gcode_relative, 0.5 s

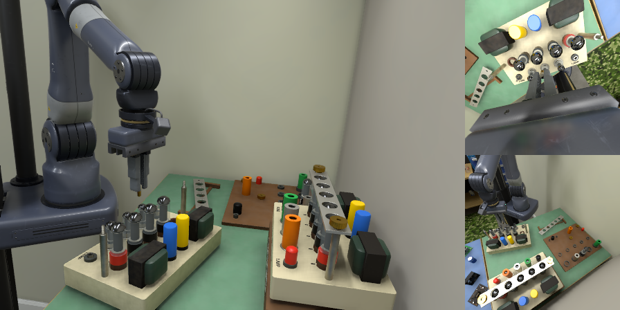R 173 -325 983, 1 1 -100, -83 -56 -1, 9. Base. Camera 33 -991 1255, 44 85 -29, 89 -44 7

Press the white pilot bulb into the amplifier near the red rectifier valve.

G91 G1 X-87.8 Y-27.1 Z-52.9 A-0.1 B-0.1 C3.6 S0.4
